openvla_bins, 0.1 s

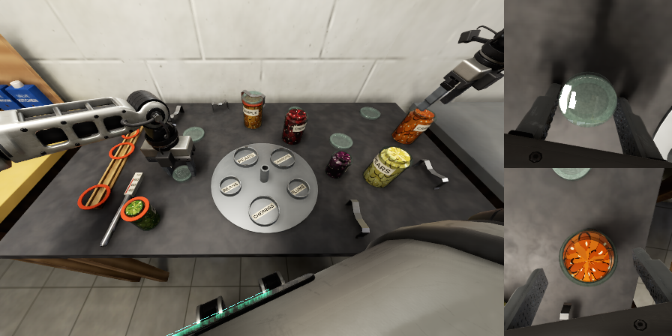R 543 -194 510, -8 46 89, 93 -29 23, 91. L -207 12 512, 1 62 78, 100 -2 0, 57. Base. Head -20 52. Camera 424, 0 -62 -78

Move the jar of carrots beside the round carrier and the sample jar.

128 132 133 128 128 128 211 127 125 120 128 128 128 112 128 128 128 128 128
